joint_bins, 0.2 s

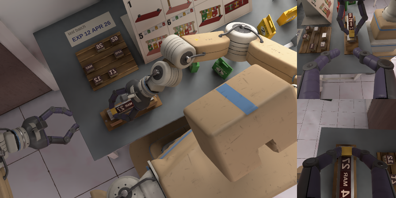R joints 61 -13 -66 88 -66 -31 163, 284 216 108, 1 72 -69, 100 -2 0, 14, tips 0 -15 145, 0 15 146. L joints 74 85 -66 102 -74 51 116, 305 342 181, -1 -82 -57, -100 1 0, 24, tips 0 21 146, 0 -20 146. Torso joints 419. Base. Camera 64 221 1377, 16 -9 -98, -46 -89 0

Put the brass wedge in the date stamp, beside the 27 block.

126 130 127 129 130 128 126 1 128 128 128 128 128 128 128 128 128 128 128 128 128 49 128 128 128 128 128 128 128 128 128 128
